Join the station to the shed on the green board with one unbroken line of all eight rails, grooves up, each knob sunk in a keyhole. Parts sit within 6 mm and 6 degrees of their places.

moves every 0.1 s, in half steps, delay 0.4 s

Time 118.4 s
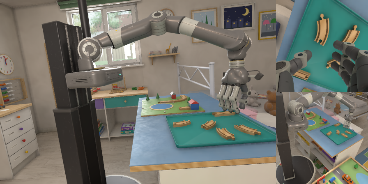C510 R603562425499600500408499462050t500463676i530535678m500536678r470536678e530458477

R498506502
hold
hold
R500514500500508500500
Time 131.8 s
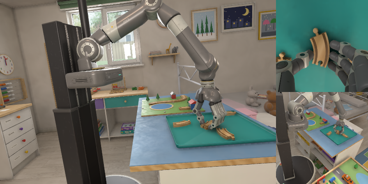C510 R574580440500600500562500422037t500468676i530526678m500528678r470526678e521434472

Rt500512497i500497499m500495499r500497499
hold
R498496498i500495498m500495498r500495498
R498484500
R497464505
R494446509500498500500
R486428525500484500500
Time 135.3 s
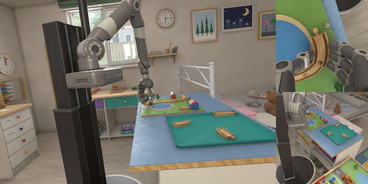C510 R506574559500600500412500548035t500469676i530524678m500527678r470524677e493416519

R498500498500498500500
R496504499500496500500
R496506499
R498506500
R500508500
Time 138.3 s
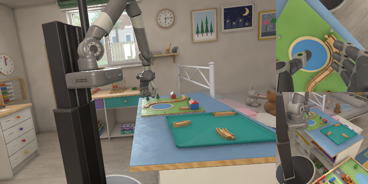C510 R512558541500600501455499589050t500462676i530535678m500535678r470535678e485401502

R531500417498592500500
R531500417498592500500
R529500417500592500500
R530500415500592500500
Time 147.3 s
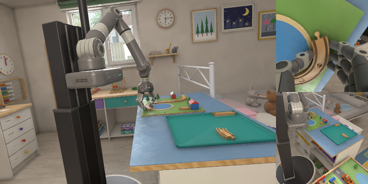C510 R504578536500600500406500465038t500467676i530525678m500529678r470526678e461421547

R501468496t500499500
R508450488r500502500
R519432470500502500500i500501500
R533424447500506500500
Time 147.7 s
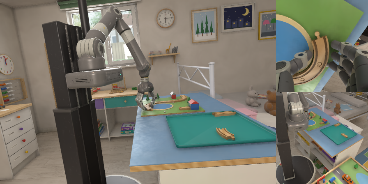C510 R504576536500600500406500465048t500463676i530533678m500534678r470533678e460419546

R548444421500508500500
R563468402498508500500
R571488393498510500500
R571496393500510500500
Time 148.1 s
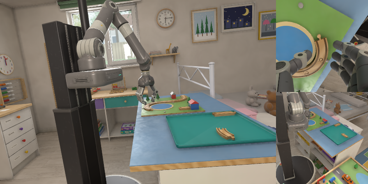C510 R508562530500600500406500467049t500463676i530535678m500535678r470535678e456410538

R569500391500510500500
R569500391500510500500
R569500391498510498500
R569500391498510498500
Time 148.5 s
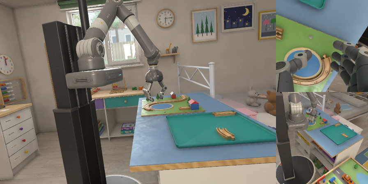C510 R523558507500600500404500473049t500463676i530535678m500535678r470535678e470408529

R569500393500512500500
R569500391500510500500
R569500391500510498500
R569498393500510498500
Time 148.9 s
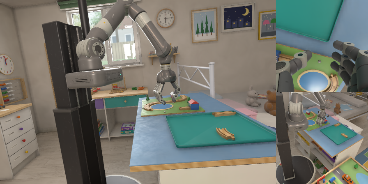C510 R538558483500600500402500481049t500463676i530535678m500535678r470535678e488413520

R569498393500510498500
R569500391500510498500
R569500391500510498500
R569502393498510498500
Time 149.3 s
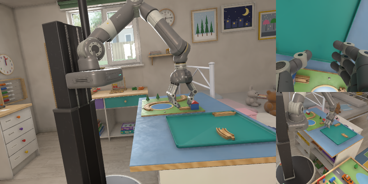C510 R553558458499600500401499489049t500463676i530535678m500535678r470535678e504420509

R567512395498510498500
R562524400500510498500
R547542426500508498500
R530554455
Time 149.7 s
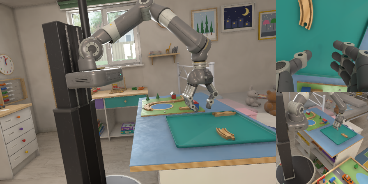C510 R569558434499600500400499496049t500463676i530535678m500535678r470535678e517431494

R515546483
R505532495
R502516500
R500504502
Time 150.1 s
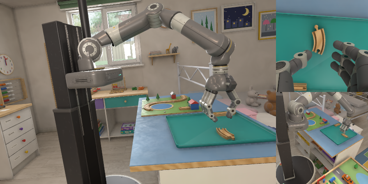C510 R579567417499600500400499502049t500463676i530535678m500535678r470535678e526445481

hold
hold
R500516500
R498532500
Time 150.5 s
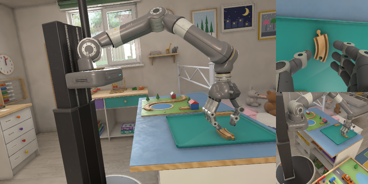C510 R580571416500600500400500502049t500463676i530535678m500535678r470535678e527448479

R498536500
R500530500
R500524500
R500518500
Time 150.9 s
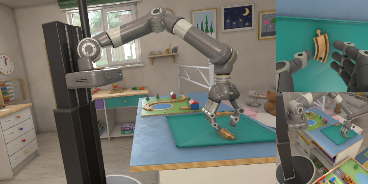C510 R580575416500600500400500502049t500463676i530535678m500535678r470535678e528450479

R500510500
hold
Rt500499500
Ri500501500
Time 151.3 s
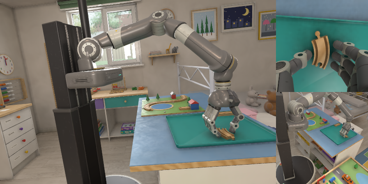C510 R580580416500600500400500502049t500463676i530535678m500535678r470535678e529454478

Rt500504500i500496500m500496500r500497500
Ri500495500r500496500
Rt500505500m500496500
Rt500505500i500495500m500496500r500496500
Rt500505500i500496500m500496500r500496500
Rt500505500i500496500m500496500r500496500
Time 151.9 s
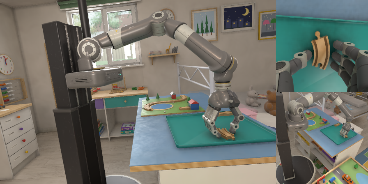C510 R580580416500600500400500502047t500464676i530534678m500534678r470534678e529454478

Rt500505500i500496500m500496500r500496500
Rt500499500i500496500m500501500r500496500
Rt500499500i500496500m500501500r500496500
Rt500502499i500499500m500499500r500501500
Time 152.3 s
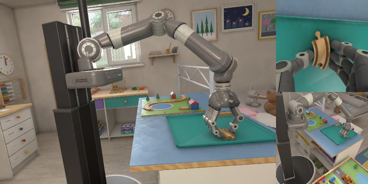C510 R580580416500600500400500502038t500468676i530528678m500530678r470529678e529454478

Rt500507499m500497500r500500499
Rt500510497i500497499m500496499r500498499
R498502500t500511497i500496499m500495499r500496499
R498496500
R498484502t500509498
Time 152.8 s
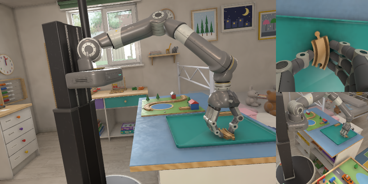C510 R580580416500600500400500502037t500469676i530526678m500529678r470527678e529454478

R497464505
R494446509500498500500
R486430523500494500500
R475420541500488500500
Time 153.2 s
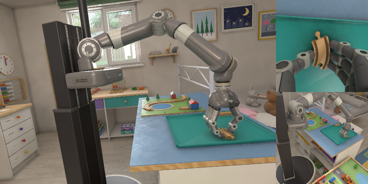C510 R580579417500600500400500502035t500471675i530526678m500529678r470527677e528452479

R460432569500480502500
R446454592500472502500
R439478605500466502500e448436567
R436494610500464502500
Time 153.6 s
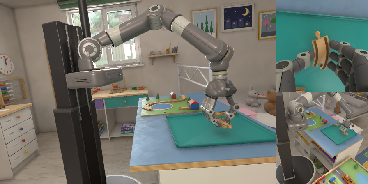C510 R577564422501600500400501497035t500471676i530526678m500529678r470527677e523440484

R434500611500464502500
R434500611500464502500
R436500610500464502500
R436500610500464502500
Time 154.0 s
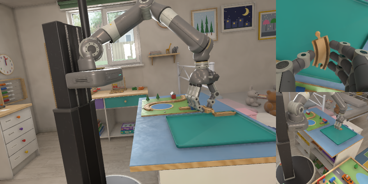C510 R564558444501600500404501473035t500471676i530526678m500529678r470527677e511425498

R435500608500464502500
R435500608500464502500
R435500608500464502500
R435500608500466502500
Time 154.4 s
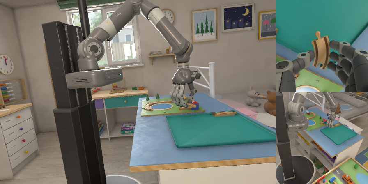C510 R549558469501600500415500447035t500471676i530526678m500529678r470527677e498414508

R436500610502466502500
R437504608502464500500
R438522602500466500500
R445540594500470502500
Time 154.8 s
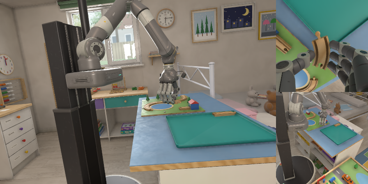C510 R535558493500600499433500426035t500471676i530526678m500529678r470527677e484407516

R462556566500480502500
R479562537
R490550514502498500500
R497532505
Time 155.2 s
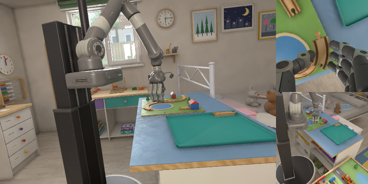C510 R521563516500600499454500411035t500471676i530526678m500529678r470527677e475407524

R500514500
hold
hold
R500500500
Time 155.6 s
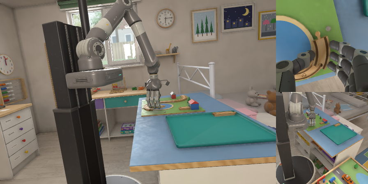C510 R518574521500600499458500409035t500471676i530526678m500529678r470527677e481413527

hold
R502502500500502500500
R502502500
R502504500
R500506500
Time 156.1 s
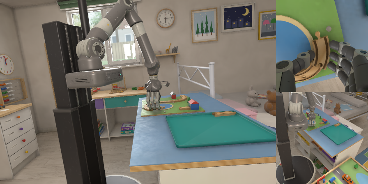C510 R518574521500600500458500409035t500471676i530526678m500529678r470527677e482413527

R500510500
R500512500
R500510500
R498506500
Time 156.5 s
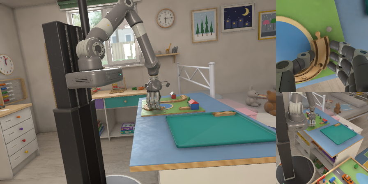C510 R519575521500600500457500410035t500471676i530526678m500529678r470527677e483414527

hold
hold
R500500500t500508498i500495499m500494499
hold
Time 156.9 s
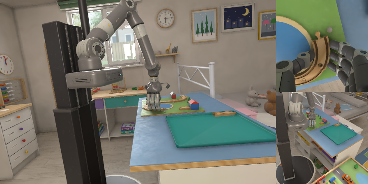C510 R519578521500600500457500410035t500471676i530526678m500529678r470527677e485416527

Rt500506499i500496499m500496499r500497500
R500502500t500502500i500499500m500499500r500499500
Rt500499500i500501500m500501500r500501500
Rt500498500i500503500m500503500r500503500
Rt500497500i500504500m500504500r500504500
Rt500496500i500504500m500504500r500504500
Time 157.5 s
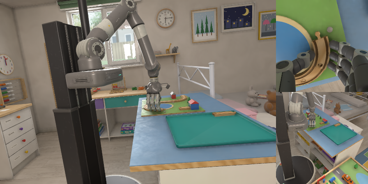C510 R519578521500600500457500410036t500470676i530526678m500529678r470527678e485416527

Rt500493500i500507500m500504500r500505500
R500494500t500493500r500505500
R502484500t500493500
R506466497t500498500
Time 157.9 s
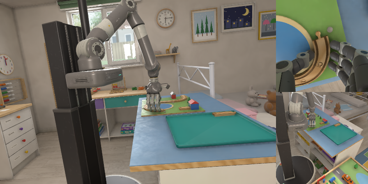C510 R519578521500600500457500410041t500468676i530529678m500532678r470530678e485416527

R513448491
R531432484500498500500t500501500
R556426473500494500500t500501500
R585444457500488502500t500501500
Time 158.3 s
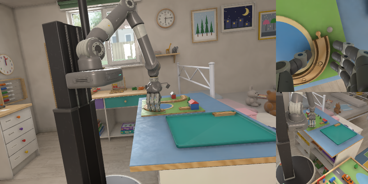C510 R519575521500600500457500410051t500461676i530535678m500535678r470535678e482413527

R606468447500484502500
R617488441498484500500
R619498440500484500500
R617500441500484500500
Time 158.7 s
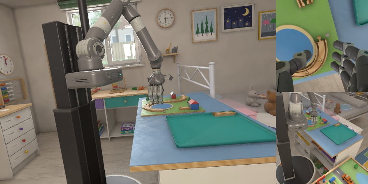C510 R528561517501600500460501408051t500461676i530535678m500536678r470535678e478407523

R617500439500484498500
R617500441500484498500
R617500443500484498500
R617500441502484498500
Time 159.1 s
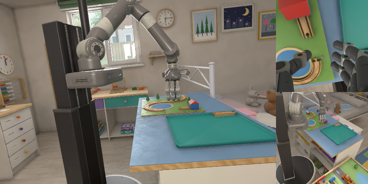C510 R554558504499600500472500404051t500462676i530535678m500536678r470535678e494415517

R615502441502484498500
R613510444500486498500
R608524447500486498500
R582544460502490498500
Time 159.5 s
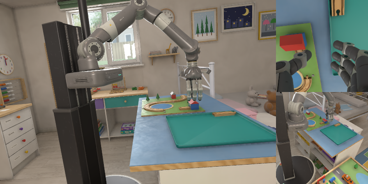C510 R580558491499600499484499401050t500462676i530535678m500536678r470535678e509427508

R550554474502494498500
R524546489
R510532498
R502518502
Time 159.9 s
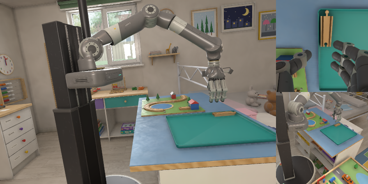C510 R604562478499600499495499400050t500462676i530535678m500536678r470535678e523445496

hold
hold
hold
R500502520
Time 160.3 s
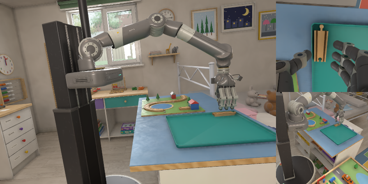C510 R609571476499600500497500400050t500462676i530535678m500536678r470535678e526453494

R501506538
R500508545508500498500
R499510539514500499500
R500514520510500500500
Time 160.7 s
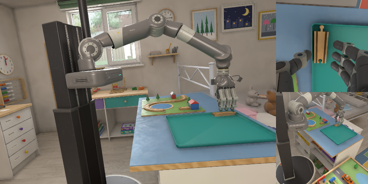C510 R609571476500600500497500400050t500462676i530535678m500536678r470535678e526452495

R501520506
R500520502
R500514498
R500506498
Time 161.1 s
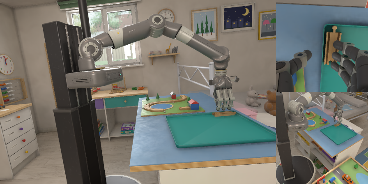C510 R609573485500600506497506400050t500462676i530535678m500536678r470535678e526453495

R500504498i500501500
R498504492
R499504484
R498504478
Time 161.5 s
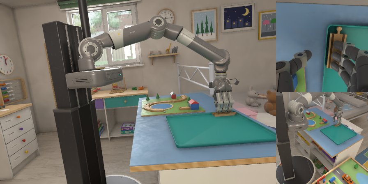C510 R609577485500600507497507400050t500462676i530535678m500535678r470535678e527455495

R498504478
R498504478i500502501r500501501e502502491
R498504478m500502501e503504493
R498504478i500503501
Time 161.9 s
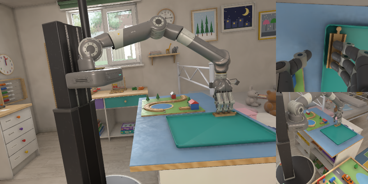C510 R609577483500600506497506400049t500462676i530534678m500535678r470535678e527455493

R498504478
R499500484
R499492494r500502500
R498484500i500502500r500501500
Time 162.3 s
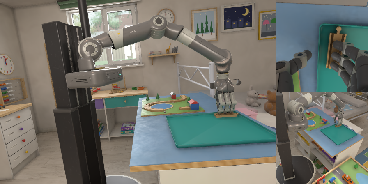C510 R609577479500600507497507400050t500462676i530535678m500535678r470534678e527455492

R499476496i500500499
R499478465492500500500i500499500m500499500
R499482441486500501500r500499500
R498490458i500499500
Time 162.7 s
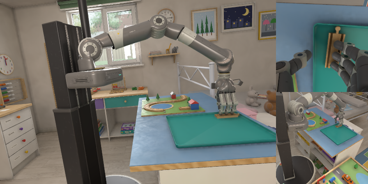C510 R609576477500600507497507400051t500462676i530537679m500536679r470536678e527454491

R499496486
R500500500498500500500
hold
hold
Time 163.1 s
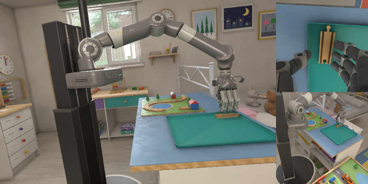C510 R609571468500600501497501400050t500462676i530536679m500536679r470536678e527452490

R500516502500504500500
R501532506500506500500
R501536506
R500530502
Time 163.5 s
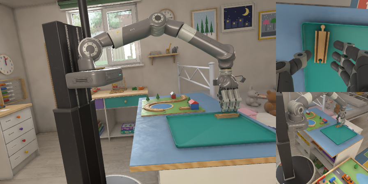C510 R609571468500600500497500400050t500462676i530536678m500535679r470535678e527452491

R500524498
R500520500
hold
hold
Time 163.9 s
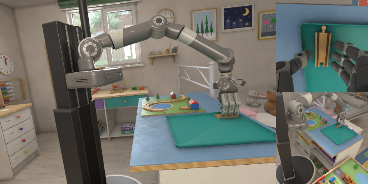C510 R609577469500600500494500400050t500462676i530536678m500535679r470535678e528457491

hold
Rt500504500i500496500m500495500r500495500
Rt500505500i500495500m500494500
Rt500505500i500495500r500495500
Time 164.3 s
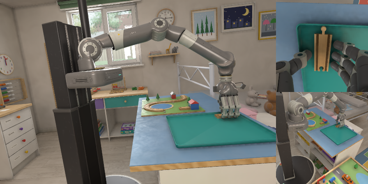C510 R609580469500600500494500400050t500462676i530536678m500535678r470535678e528459491

Rt500505500i500495500m500494500r500495500
Rt500505500i500495500m500494500r500495500
Rt500505500i500495500m500494500r500495500
Rt500501500i500495500m500499500r500494500
Rt500504499i500499499m500498499r500498499
